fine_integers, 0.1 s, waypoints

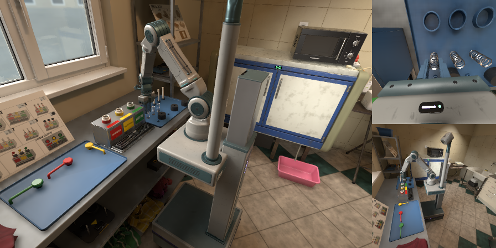R 500 -106 858, 0 0 -100, 6 -100 0, 23. Base. Camera -289 777 1483, 41 -74 -52, -86 -51 5
49977,-10557,85832,-31355,-909,-36,2319,0,0,0

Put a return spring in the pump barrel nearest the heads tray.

49991,-10454,87921,-31371,-768,67,0,11,5,-1
